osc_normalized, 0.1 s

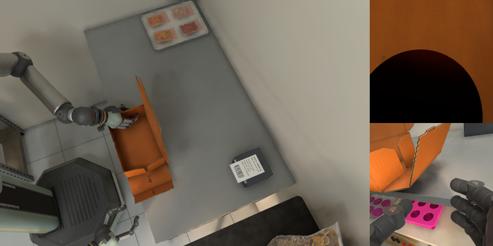R 381 -272 797, 88 43 -19, 41 -90 -15, 46, tips 0 -32 145, 23 31 147, 0 32 147, -23 32 147. L 525 107 793, 70 2 -72, -3 100 1, 3, tips 0 20 144, 23 -1 144, 0 -1 145, -23 -1 144. Base. Camera 546 -430 1929, 14 35 -93, 92 -39 0

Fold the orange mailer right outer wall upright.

[0.056, 0.009, 0.019, -0.037, -0.002, 0.107, 0.23, 0.000, 0.000, 0.000, 0.000, 0.000, 0.000, 0.000, 0.000, 0.000, 0.000, 0.000, 0.000, 0.000, 0.000, 0.000, 0.000, 0.000, 0.000, 1.00, 0.000, 0.000, 0.000, 0.000, 0.000, 0.000, 0.000, 0.000, 0.000, 0.000, 0.000, 0.000, 0.000, 0.000, 0.000]
